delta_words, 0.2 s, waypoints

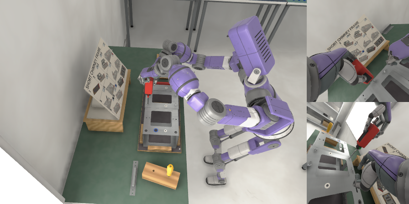R 43 990 953, -17 97 -18, -54 -25 -80, 7, tips 17 31 107, 18 62 108, 7 44 74, -10 40 66. L -1 873 818, -2 100 1, 95 2 -33, 35, tips 24 -21 124, 22 -72 125, 6 -68 124, -10 -43 55. Base. Camera 1211, 2 78 62, 100 -3 0

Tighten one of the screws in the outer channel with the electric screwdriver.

R left 1 down 1 tipaway 0 open 1t500499500i500500500m500500500r500500499 L left 1 away 1 tipaway 0 close 15t494459483i500522494m500515495r500500500 B500500500
